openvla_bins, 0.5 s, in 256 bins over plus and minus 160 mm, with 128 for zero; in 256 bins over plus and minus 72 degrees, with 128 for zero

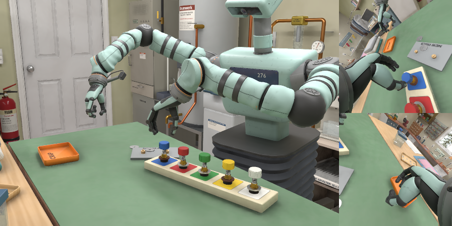R -243 15 1149, 16 98 16, -43 21 -88, 14, tips 15 20 90, 14 58 91, 5 36 63. L -16 52 989, 0 97 24, 96 7 -28, 40, tips 13 -13 105, 20 -66 105, 5 -65 105. Base. Camera 1263, 0 -97 -23

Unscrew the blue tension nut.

128 128 128 128 128 128 45 128 128 128 128 128 128 128 128 128 128 129 129 128 196 144 125 128 128 128 128 128 128 128 128 128 128 128 128
